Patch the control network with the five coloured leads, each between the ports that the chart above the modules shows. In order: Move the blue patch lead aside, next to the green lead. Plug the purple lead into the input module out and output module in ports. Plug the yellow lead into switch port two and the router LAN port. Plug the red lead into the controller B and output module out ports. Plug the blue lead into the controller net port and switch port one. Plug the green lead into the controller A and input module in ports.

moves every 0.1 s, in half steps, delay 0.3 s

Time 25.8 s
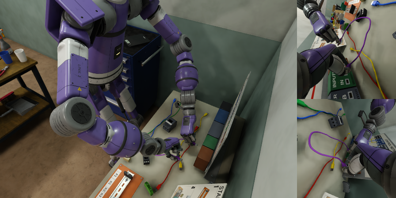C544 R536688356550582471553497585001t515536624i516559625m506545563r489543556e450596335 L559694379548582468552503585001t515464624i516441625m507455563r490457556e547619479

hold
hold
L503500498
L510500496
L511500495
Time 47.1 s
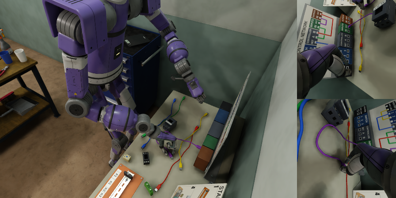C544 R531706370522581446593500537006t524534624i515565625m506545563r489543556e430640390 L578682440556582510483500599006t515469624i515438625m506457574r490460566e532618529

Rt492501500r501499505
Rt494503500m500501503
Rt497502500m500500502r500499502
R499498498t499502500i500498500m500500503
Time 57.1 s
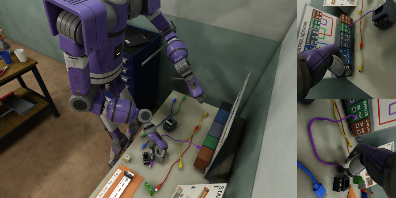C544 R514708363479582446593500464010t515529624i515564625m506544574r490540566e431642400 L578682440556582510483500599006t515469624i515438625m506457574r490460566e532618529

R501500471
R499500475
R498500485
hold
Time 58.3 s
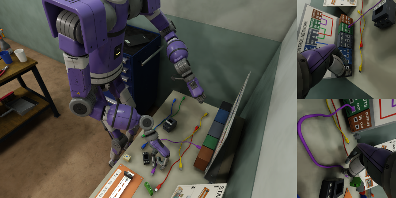C544 R517708354479582447593500463011t515528624i515565625m506544574r490540566e433641393 L578681440556582510483500599006t515469624i515438625m506457574r490460566e531618529

R502500492500502500500
R488500496500508500500
R479500496500512500500
R476500487500510500500
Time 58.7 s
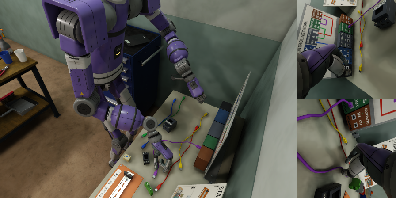C544 R519707351477582447591500459013t515527624i515566625m506544574r490540566e437641393 L578681440556582510483500599006t515469624i515438625m506457574r490460566e531618529

R479500473
R487500475
R497500483
R503500489
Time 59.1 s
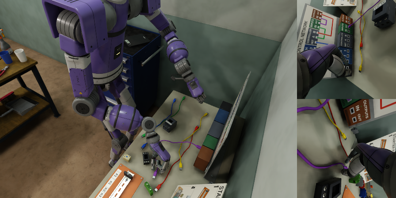C544 R515707350473582449589500454013t515527624i515566625m506544574r490540566e436641393 L578682440556582510483500599006t515469624i515438625m506457574r490460566e531618529

R506500494
hold
hold
hold
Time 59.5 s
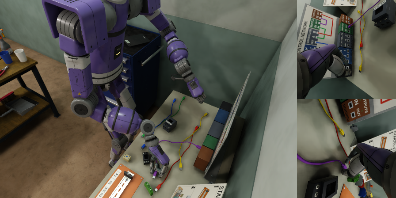C544 R514707345473582449588500453013t515527624i515566625m506544574r490540566e435641391 L578681440556582510483500599006t515469624i515438625m506457574r490460566e531618529

hold
R494500506500492500500t500505500i500497500
R489500509500484500500
R491500508500488500500t500505500
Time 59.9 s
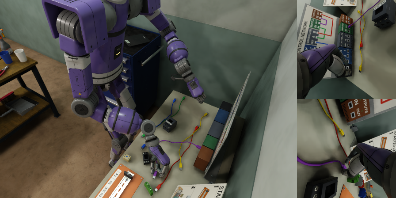C544 R514707345473582449588500453013t515527624i515566625m506544574r490540566e436641391 L578681440556582510483500599006t515469624i515438625m506457574r490460566e531618529

Rt500504500i500497500
Rt500504500i500497500
Rt500504500i500497500
Rt500504500i500497500
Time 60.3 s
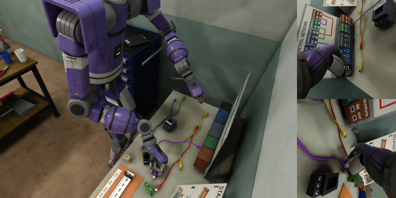C544 R513707347477582447592500460006t515532624i515563625m506544574r490540566e432640390 L578681440556582510483500599006t515469624i515438625m506457574r490460566e531618529

Rt500501500i500499500
R500494500t501506498i501494498m500500499r500500498
R500484500500498500500t501511496i502488496m500500497r500500497
R503470501500496500500t501513495i502487495r500500497
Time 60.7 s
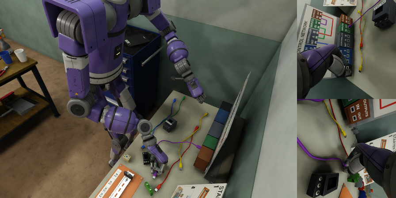C544 R513707347477582447592500460003t515535625i515561625m506544574r490540566e432640390 L578681440556582510483500599006t515469624i515438625m506457574r490460566e531618529

R505460504500492500500t501513496i502487496m500500497r500500497
R512460509500482500500t501513496m500500497r500500497
R520464514501470502500m500500497r500500497
R526468515500466500500m500500497r500500497e483484454
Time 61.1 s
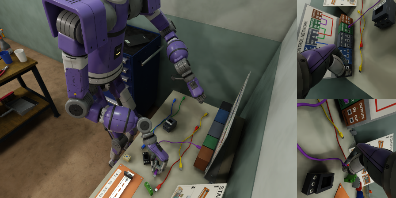C544 R513703347478582447592500462000t515536624i516560625m506544571r490540563e430640389 L578681440556582510483500599006t515469624i515438625m506457574r490460566e531618529

R527468517500464500500e487482452
R526474519500464500500m500500497r500501497e490484457
R526476524500464500500
R524482528502464499500
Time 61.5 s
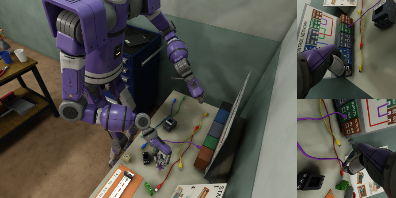C544 R518695350490582443599500483000t515537624i516560625m507544568r490540559e427637383 L578682440556582510483500599006t515469624i515438625m506457574r490460566e531618529

R525482529502462499500m500500497r500501499
R526486531500462500500
R524490532500464500500
R525490534503464501500m500501499r500501499
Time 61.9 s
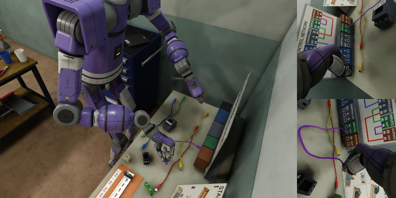C544 R524690354504582442600500507000t515537624i516560625m507544565r490541557e425634374 L578681440556582510483500599006t515469624i515438625m506457574r490460566e532618529

R525492534503464501500
R525494534500464500500
R525496534500464500500
R525496534502462499500
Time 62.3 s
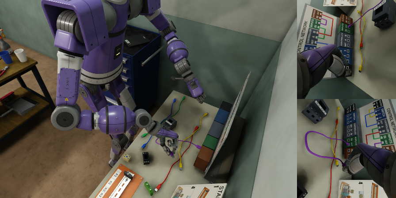C544 R531688363521582447593500538001t515537624i516560625m507545563r490543556e427630365 L578681440556582510483500599006t515469624i515438625m506457574r490460566e532618529

R525496529502464499500
R528498527502462499500
R532502522503462501500
R535510511503466501500
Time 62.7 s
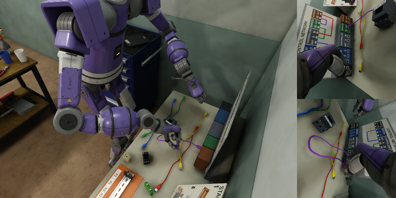C544 R537687370535582455579500561001t515537624i516560625m507545562r490543556e432625357 L578681440556582510483500599006t515469624i515438625m506457574r490460566e532618529

R537514499503470498500
R540522489503478498500
R541526482503488501500
R538528481
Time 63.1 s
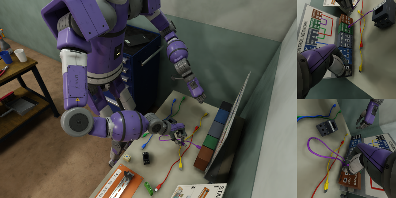C544 R544688375547582466560499580001t515537624i516560625m507545562r490543555e444618349 L578681440556582510483500599006t515469624i515438625m506457574r490460566e532618529

R532524480500498500500
R524518485
R517510490
R507506496
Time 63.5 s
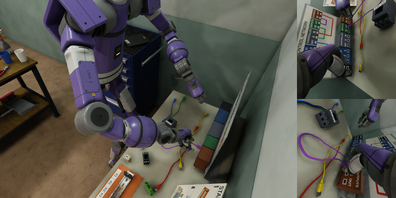C544 R553694371550582471553498585001t515537624i516560625m507545562r490543555e460610345 L578682440556582510483500599006t515469624i515438625m506457574r490460566e532618529

hold
hold
hold
hold
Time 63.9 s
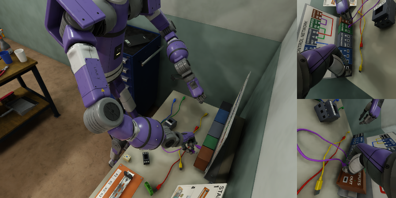C544 R556696369550582471553498585001t515537624i516560625m507545562r490543555e468606345 L578682440556582510483500599006t515469624i515438625m506457574r490460566e532618529

R503500498
R506500494
R509500495
R507500493
R507500496
R505498497
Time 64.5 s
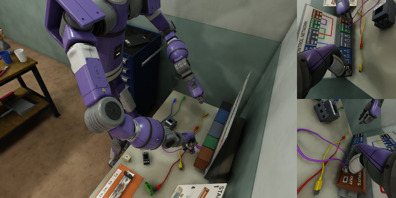C544 R556696369550582472553498585001t515537624i516560625m507545562r490543555e469605345 L578681440556582510483500599006t515469624i515438625m506457574r490460566e532618529

R503500498
R505500497
hold
hold
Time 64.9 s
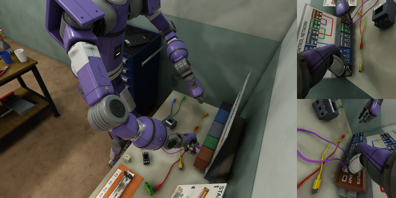C544 R558696367550582471553498585001t515537624i516560625m507545562r490543555e472604345 L578682440556582510483500599006t515469624i515438625m506457574r490460566e532618529

hold
Rt502519492i503481492
R503500498t502523490i504477490
R505500497t503524490i505476490
R505500497i504476489
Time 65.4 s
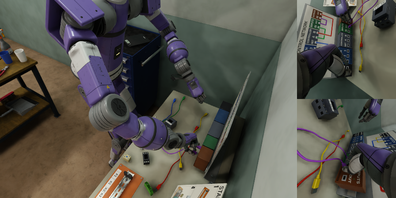C544 R558696367550582472553498585001t516537624i516559625m507545562r490543555e473603345 L578681440556582510483500599006t515469624i515438625m506457574r490460566e532618529

hold
hold
hold
R505498497t503531485i506469484
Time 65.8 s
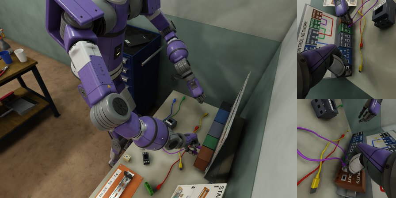C544 R559696367550582472553498585000t516537624i516559625m507545562r490543555e474603346 L578681440556582510483500599006t515469624i515438625m506457574r490460566e532618529

R507496496t503533484i506468483
R511494491t503533483i506467482
R516494488
R518494487
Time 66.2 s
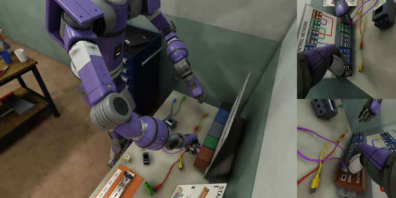C544 R559695367550582472553498585000t516537624i516559625m507545562r490543555e474602346 L578681440556582510483500599006t515469624i515438625m506457574r490460566e532618529

R518492484
hold
R514494489
R509496495
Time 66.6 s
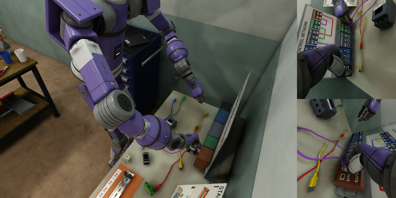C544 R560695366549582472552498585000t518538624i517559625m507545562r490543555e477600346 L578681441556582510483500599006t515469624i515438625m506457574r490460566e532618529

R502500499
R502500499
hold
hold
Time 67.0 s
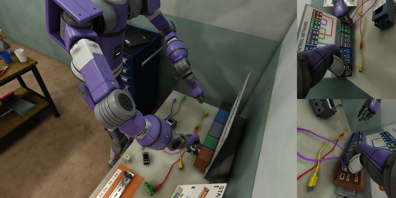C544 R560695366549582472552498585000t518538624i517559625m507545562r490543555e478600346 L578681440556582510483500599006t515469624i515438625m506457574r490460566e532618529

Rt501525489i504474487 L502502499500494500500t500502500i500498500
R502498499t500509497i501490497 L508504498500488500500
Rt500499500i500501500 L512506497500482500500
R500498500t500499500 L516508495500478500500
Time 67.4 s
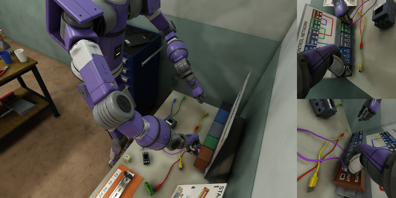C544 R560695366550582472553498585000t517538624i517559625m507545562r490543555e476601346 L578681440556582510482500598007t515469624i515438625m506457574r490460566e532618529

R493488504t500499500i500502500 L519512493500472500500
R484476508t500499500 L524514493500468500500
R470466512 L525516492502468499500
R459462513503502501500t499497500m500499505r500498504 L527518490502466499500
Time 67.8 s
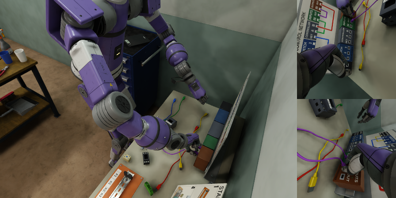C544 R560694366550582471553498585003t517535624i517561625m507545562r490543555e476601346 L581683440554582518468500595009t515471624i515436625m506457574r490460566e529622525

R457468510503510501500t498497500i499500500m500499506r500499505 L525526492500468500500
R462476502500522500500t498497500m500500506r500500507 L524534493500472500500
R471486494497530499500m499501504r500499506 L521546492500478500500
R481492488497536499500m499500502r500499505 L518556491499486498500
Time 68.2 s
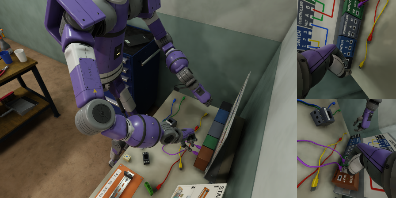C544 R553687369549582471554497584005t517534624i517562625m507545565r490542558e462604342 L587687439548582531446500584009t515471624i515436625m506457574r490460566e526629514

R490498487500536500500m500500502r500499503 L512552493501492497500
R493502488500536500500m500500502 L509538495
R494504490497536499500m500500502 L503520498500500500500
R494504490497538499500m500500502 L500508500
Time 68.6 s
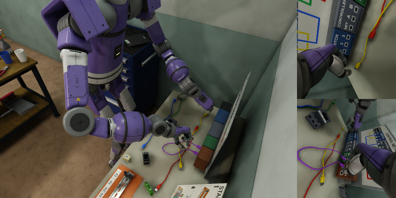C544 R547685367541582461572498570007t515531624i516562625m506545570r490541565e445617348 L591698437543582538434500575009t515471624i515436625m506457574r490460566e524634503

R494504490498538501500 L500502500
R495504491498536501500
R494504490498536501500m500499501
R494504490500536500500
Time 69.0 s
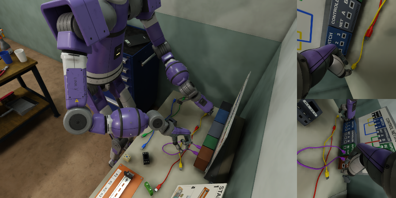C544 R545685364528582451588499547007t515531624i516562625m506545572r490541566e440627359 L591702437543582538433500575009t515471624i515436625m506457574r490460566e523635500

R494504490498536501500m500499501
R494506490498536501500
R495514489498536501500
R498524485498536501500
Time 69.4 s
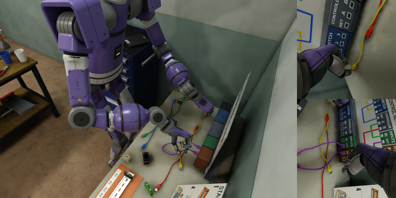C544 R543686361513583445598499522007t515531624i516562625m506544574r490541566e440634369 L591702437543582538434500575009t515471624i515436625m506457574r490460566e523635499

R505542485498530501500
R510558487500520500500
R512556488499510498500
R509544492
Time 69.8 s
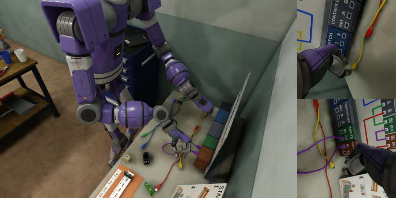C544 R541689359499582443600500498007t515531624i516562625m506544574r490541566e444638380 L591702437543582538434500575009t515471624i515436625m506457574r490460566e523635500

R505522497500500500500
R503508501
hold
R500500500
